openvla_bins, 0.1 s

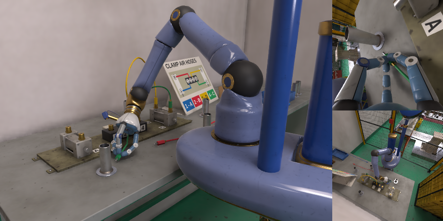R -161 144 922, -21 83 -52, 18 56 81, 3, tips 0 -5 142, 10 1 144, -13 4 145. Base. Camera 428, -1 -96 -29

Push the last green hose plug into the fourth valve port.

129 129 128 128 135 130 0 128 128 128 128 128 128 128 128 128 128 128 128
